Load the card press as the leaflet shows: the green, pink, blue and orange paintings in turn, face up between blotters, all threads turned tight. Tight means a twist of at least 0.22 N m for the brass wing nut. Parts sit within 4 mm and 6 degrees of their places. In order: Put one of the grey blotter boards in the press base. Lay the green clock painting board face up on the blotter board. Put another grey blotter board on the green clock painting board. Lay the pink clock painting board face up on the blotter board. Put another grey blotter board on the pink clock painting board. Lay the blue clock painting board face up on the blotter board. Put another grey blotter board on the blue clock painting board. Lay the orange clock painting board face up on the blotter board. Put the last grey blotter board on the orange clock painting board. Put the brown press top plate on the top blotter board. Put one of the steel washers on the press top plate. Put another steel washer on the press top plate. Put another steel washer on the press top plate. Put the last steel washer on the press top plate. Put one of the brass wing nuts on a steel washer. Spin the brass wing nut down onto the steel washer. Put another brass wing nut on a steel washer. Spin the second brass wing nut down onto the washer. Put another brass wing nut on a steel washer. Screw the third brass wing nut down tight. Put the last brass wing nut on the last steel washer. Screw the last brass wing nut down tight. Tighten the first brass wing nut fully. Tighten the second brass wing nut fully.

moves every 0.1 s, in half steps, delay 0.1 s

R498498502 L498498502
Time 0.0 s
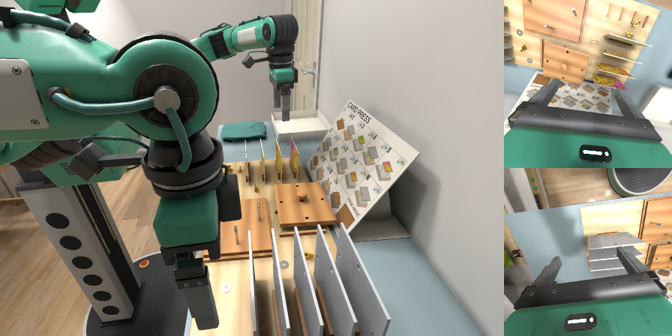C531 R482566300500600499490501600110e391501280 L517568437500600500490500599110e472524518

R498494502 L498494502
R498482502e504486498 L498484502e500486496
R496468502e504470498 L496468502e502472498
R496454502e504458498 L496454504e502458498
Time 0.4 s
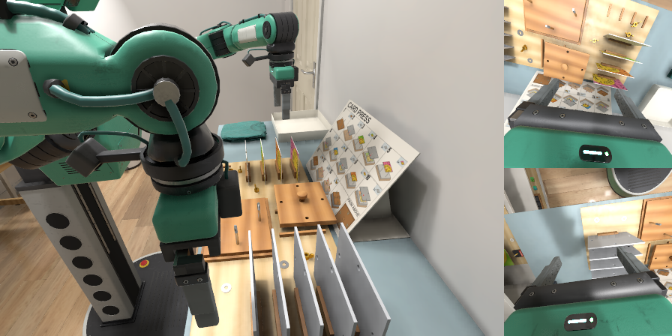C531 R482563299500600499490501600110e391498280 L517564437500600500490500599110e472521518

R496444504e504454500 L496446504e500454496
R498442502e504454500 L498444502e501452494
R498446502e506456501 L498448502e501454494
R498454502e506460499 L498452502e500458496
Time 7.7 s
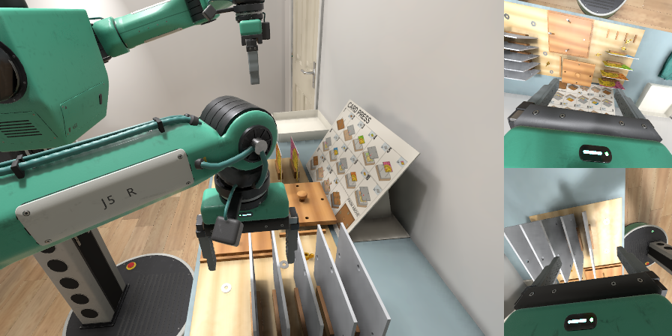C531 R493585317501600500400501497110e409534275 L499540424504600499499501600110e458495508

L522538496494514481500
L525544492492518477500e505540513
L527550489493524473500e505548515
L527552487491528469500e502548520
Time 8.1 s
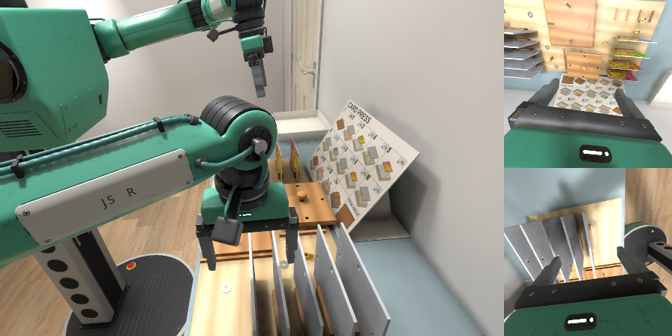C531 R493585317501600500400501497110e409534275 L504548422517598494511504599110e458499511

L528552483489532465500e500550524
L522550476490538461500e500560520
L517546469490542457500e498564522
Re506498503 L513538465490546453500e494562526
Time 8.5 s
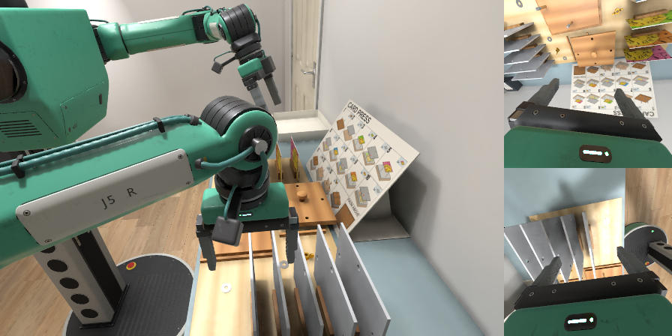C531 R493585317501600500400501497110e409534275 L510559417538590481537504593110e459510515

L508526463491550449500e492558525
L502514460491554445500e489556527
L498498460494556439500e487552527
L495486463498556434500e485548529
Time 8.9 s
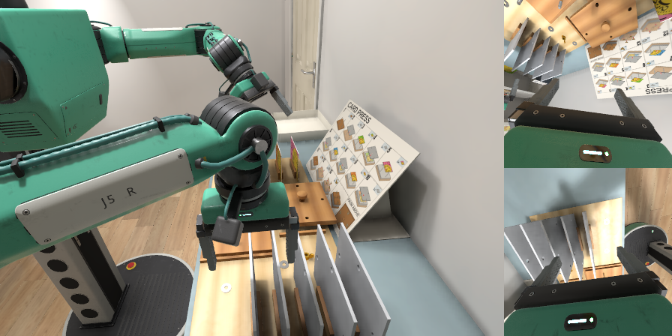C531 R493585317501600500400501497110e409534275 L512564408559567454570485569110e456524523

L493472465503556426500e485538527
L493464471510556421500e486530525
L490458477516556417500
L486456483520554414500
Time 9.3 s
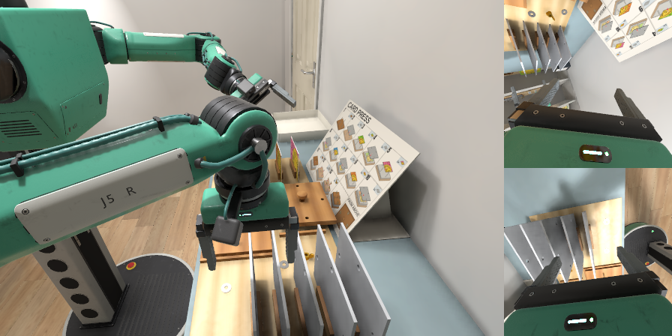C531 R493585317501600500400501497110e409533275 L511558401564539434574446540110e454530527

L477464486524552412500
L467476489531552411500
L457490492535552411500
L450506499536550413500
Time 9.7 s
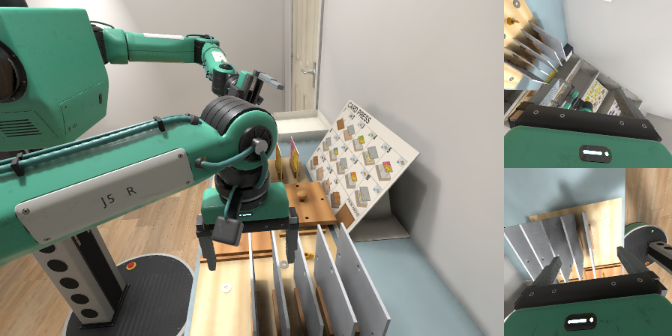C531 R493585317501600500400501497110e409533275 L505552398549515414524403497110e451531533

L445526505538550417500
L443540511540550419500
L446552519541548424500
L449564525543548428500e490504517
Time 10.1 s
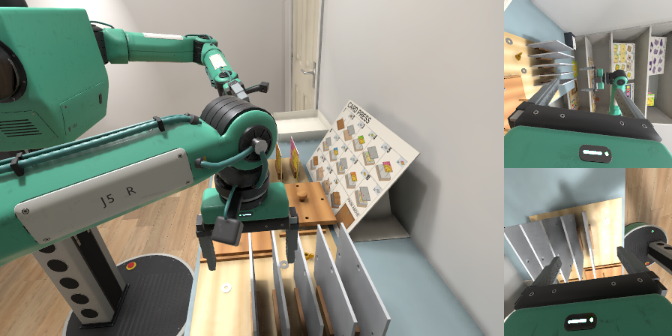C531 R493585317501600500400501497110e409533275 L493561400526520405461413471110e449531537

L455572534542546434500e491506515
L462580543542544440500e491506515
L469574547540542444500e491504513
L475576550539540449500e493506509
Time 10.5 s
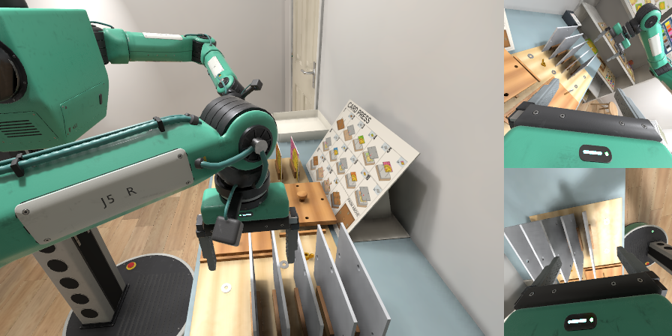C531 R493585317501600500400501497110e409533275 L486575406510538408422446469110e447531540

L481570552536536455500e493504509
L487564551534532461500e495504506
L491556549531528467500e495500508
L493548548527524472500e495504506
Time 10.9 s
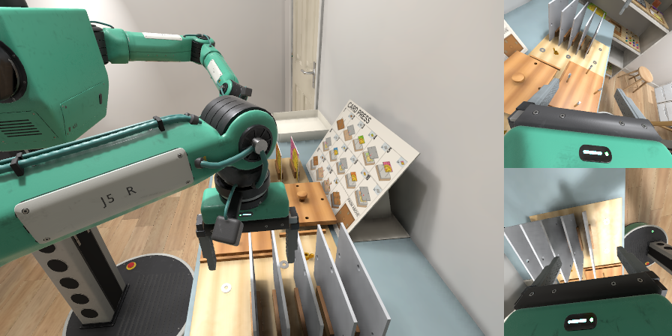C531 R493585317501600500400501497110e409533275 L483590417504558419404481482110e445531543

L496538542522520478500e495504506
L499530534520516484500e498502504
L500520524515512487500
L498510516509508493500
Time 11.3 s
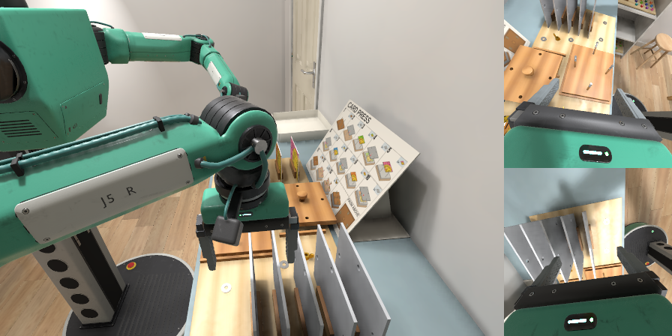C531 R492585317501600500400501497110e409533275 L483598425503570429400498494110e444531545

L497504508
hold
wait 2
L498498502
hold
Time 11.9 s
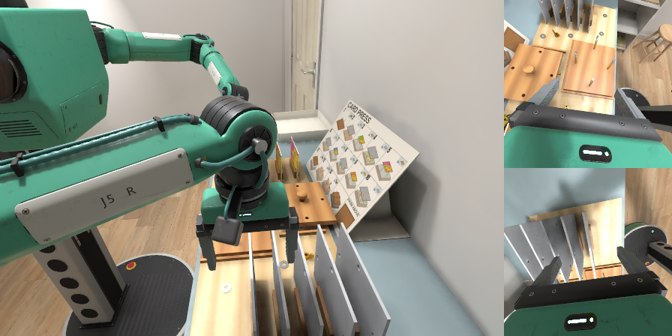C531 R493585317501600500400501497110e409534275 L483599426502572431400500496110e444531545

L496496504
hold
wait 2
R498500502500500500460
R498504502500500500460
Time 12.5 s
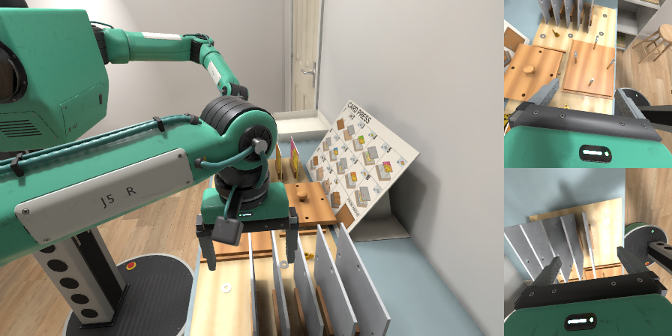C531 R493585317501600500400501497110e409534275 L483599426502572431400500496110e444531545

R496510502500500500460
R496516500500500500460 L496498502
R496522500500500500464
R496526500
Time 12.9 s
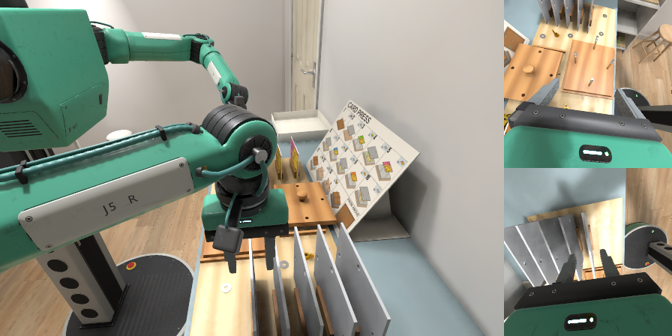C531 R492589317500600500400500496033e409535275 L483599426502572431400500496110e444531545

R496532502
R496538502
R496544502
R498544502
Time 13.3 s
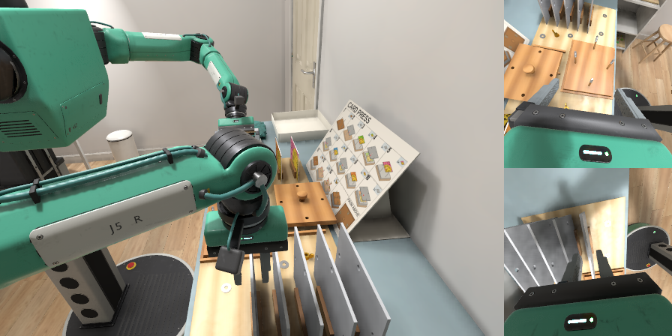C531 R492596317500600500400500497033e409536275 L483599426502572431400500496110e444531545

R498536502
R498526502
R498512502
R498502502498500500468
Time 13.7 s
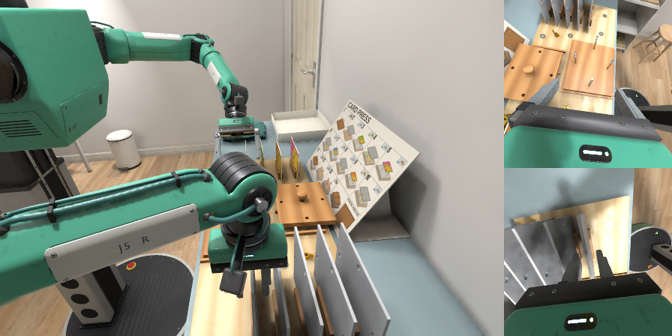C531 R492603316500600500400500496033e409539276 L483599426502572431400500496110e444531545

hold
hold
hold
hold
hold
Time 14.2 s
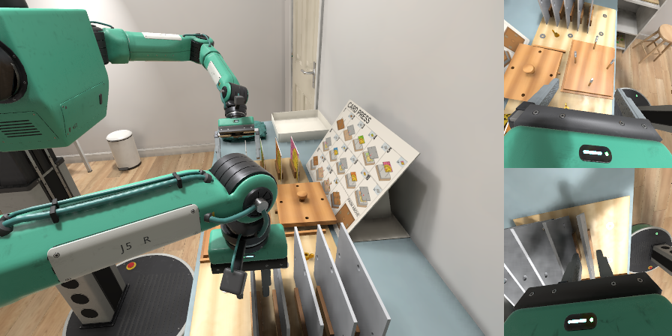C531 R492603316500600499400500496033e409539276 L483599426502572431400500496110e444531545

hold
hold
R498490504
R498452504
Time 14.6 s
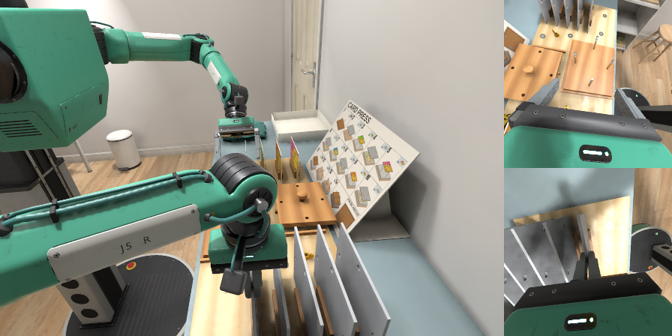C531 R492603316500600499400500496004e409539276 L483599426502572431400500496110e444531545

R497412508
R491402527500500496500 L498498502500500498500
R487418551501500492500
R480444582501500488500
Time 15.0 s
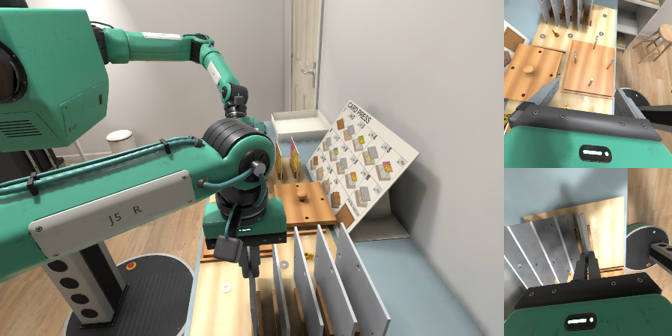C531 R491588320502600499400502497004e409535275 L483599426503572431400500496110e444531545

R475462612502500484500
R469476632502500482500e536512522
R467482637502500480500e546514528
R473486632502498476500
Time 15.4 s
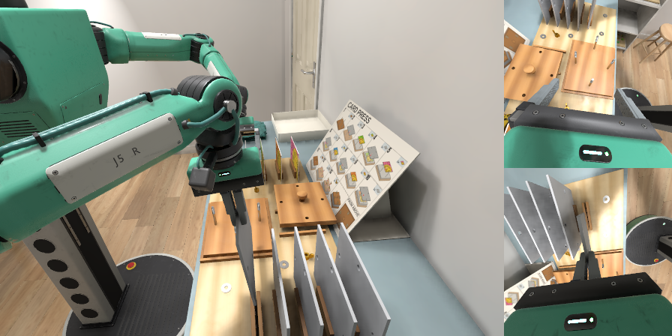C531 R487581340513599500401513497004e413536277 L483599426503572431400500496110e444531545

R482490621501498472500
R499500598501500464500
R517508578502500456500
R535516558505498450500
